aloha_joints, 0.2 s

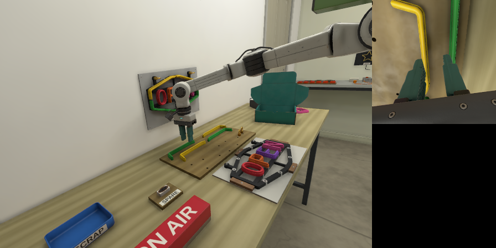R joints 20 81 -102 56 -90 76 -61, 919 120 63, -2 -1 -100, 99 13 -2, 30. Torso joints 510. Base. Camera 391 653 396, 66 -67 -33, -73 -68 -9
[0.352, 1.415, -1.786, 0.978, -1.574, 1.326, -1.060, 0.32, 0.510, 0.000, 0.000, 0.000]

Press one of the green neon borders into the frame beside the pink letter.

[0.243, 1.388, -1.766, 0.775, -1.561, 1.309, -1.032, 0.32, 0.510, 0.000, 0.000, 0.000]
